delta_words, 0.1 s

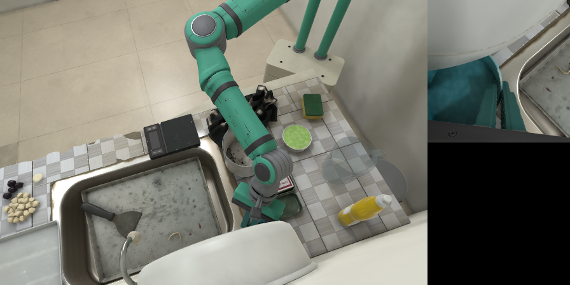R 56 818 98, -20 88 -44, -86 6 51, 7. Camera 856, -4 90 44, 100 5 0

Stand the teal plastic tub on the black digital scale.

R left 1 up 3 away 1 tipaway 0 close 7
